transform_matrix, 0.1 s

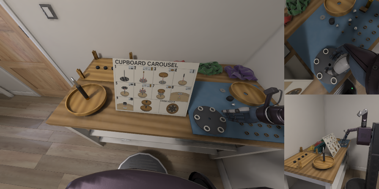R 381 -372 114, 29 73 -62, 33 -69 -65, 31, tips 13 18 104, 17 61 105, 3 61 105, -11 62 103, -24 64 92. Base. Head 6 52. Camera 124 4 523, 62 6 -78, 10 -100 0
matrix: 0.898 0.330 0.291 0.381 0.017 -0.687 0.727 -0.372 0.440 -0.647 -0.622 0.114; gripper: 0.031; thumb: 0.013 0.018 0.104; index: 0.017 0.061 0.105; middle: 0.003 0.061 0.105; ring: -0.011 0.062 0.103; little: -0.024 0.064 0.092
base: 0.000 0.000 0.000
head: 0.098 0.902

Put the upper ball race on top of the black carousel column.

matrix: 0.947 0.168 0.275 0.376 -0.062 -0.744 0.666 -0.405 0.316 -0.647 -0.694 0.090; thumb: 0.013 0.017 0.104; little: -0.023 0.064 0.092
